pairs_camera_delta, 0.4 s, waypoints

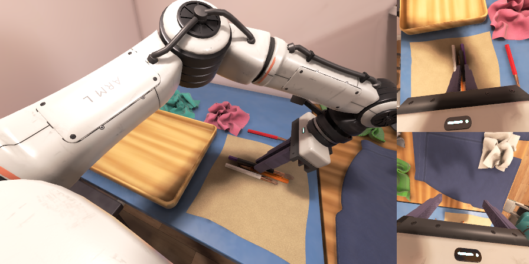R 427 55 294, 0 74 67, -42 61 -67, 128. L 173 91 452, -43 53 74, 42 -61 68, 12. Base. Head 32 42. Camera 398, 0 -74 -67

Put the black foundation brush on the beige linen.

R: position x=+0 y=+0 z=+0 | L: position x=+0 y=+0 z=+0 grip=+14 | base forward=+0 left=+0 turn_left=+0.0 | head pan=+0.2 tilt=+0.0
